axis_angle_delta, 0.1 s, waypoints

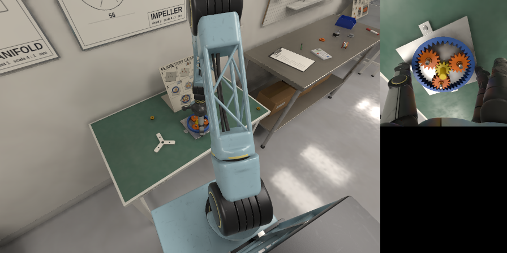R 595 -173 35, 1 1 -100, 96 -28 1, 152, tips 0 -94 176, 30 117 164, 0 89 179, -30 110 168. Camera 7 171 868, 55 -27 -79, -44 -90 0

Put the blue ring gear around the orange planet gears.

position: 0.0 0.0 0.1; thumb: 0.0 0.0 0.0; index: 0.0 0.5 -0.4; middle: 0.0 0.0 0.0; ring: 0.0 1.0 -0.7
